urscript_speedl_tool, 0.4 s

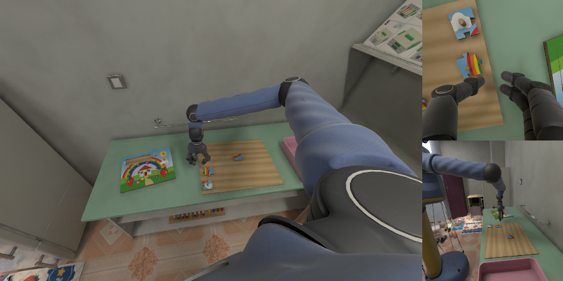R -80 822 623, 0 100 1, -99 0 14, 32, tips 0 -28 177, 15 26 178, -15 26 178. Base. Head -31 45. Camera 901, 0 71 70, 100 0 0

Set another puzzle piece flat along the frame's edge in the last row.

speedl(in_tool([0.028, -0.155, 0.027, 0.01, 0.00, 0.64]), a=5)
rq_move(201)
set_thumb([0.000, 0.000, 0.000])
set_index([0.000, 0.000, 0.000])
set_middle([0.000, 0.000, 0.000])
set_base([0.000, 0.000, 0.000])
set_head([0.00, 0.00])
